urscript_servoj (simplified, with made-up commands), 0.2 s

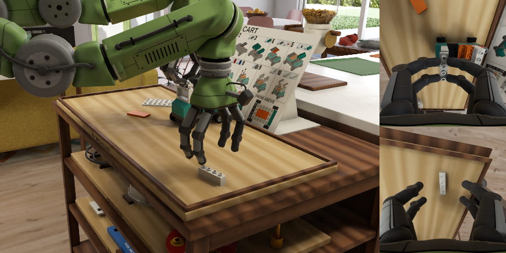R joints 21 -28 80 59 123 144 -88, 431 -332 87, 0 0 -100, -98 -17 0, 75, tips 18 -46 146, 18 46 147, -18 45 146, -18 -44 147. L joints -23 15 67 24 130 135 -27, 559 -10 137, 0 0 -100, 100 0 0, 10, tips 18 14 131, 18 -11 130, -18 -11 131, -18 14 131. Torso joints 763. Base. Camera -14 -950 404, 50 80 -34, 85 -53 1
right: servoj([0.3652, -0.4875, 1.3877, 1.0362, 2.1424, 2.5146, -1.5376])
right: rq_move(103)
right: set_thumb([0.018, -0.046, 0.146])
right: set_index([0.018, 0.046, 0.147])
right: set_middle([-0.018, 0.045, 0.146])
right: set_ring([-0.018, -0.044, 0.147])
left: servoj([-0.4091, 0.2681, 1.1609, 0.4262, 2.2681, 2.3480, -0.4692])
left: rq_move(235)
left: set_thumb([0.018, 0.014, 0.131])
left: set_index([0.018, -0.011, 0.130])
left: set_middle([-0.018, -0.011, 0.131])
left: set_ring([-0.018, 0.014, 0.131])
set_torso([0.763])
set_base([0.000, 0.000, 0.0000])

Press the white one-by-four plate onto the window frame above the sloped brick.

right: set_thumb([0.018, -0.045, 0.146])
right: set_index([0.018, 0.045, 0.147])
right: set_ring([-0.018, -0.045, 0.146])
left: servoj([-0.4085, 0.2684, 1.1594, 0.4268, 2.2690, 2.3464, -0.4688])
left: rq_move(255)
left: set_thumb([0.018, 0.004, 0.125])
left: set_index([0.018, 0.003, 0.122])
left: set_middle([-0.018, 0.004, 0.121])
left: set_ring([-0.018, -0.001, 0.122])
set_base([0.000, 0.000, 0.0001])
